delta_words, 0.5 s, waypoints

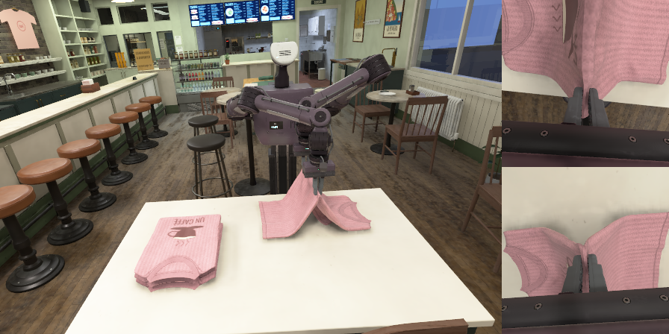R 221 560 956, 0 100 0, -100 0 -4, 8. L 212 561 1165, 0 100 0, -100 0 -4, 8. Base. Camera 752, -3 42 91, 100 7 0

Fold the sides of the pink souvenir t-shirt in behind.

R up 50 open 1 L up 49 close 1 B500500500
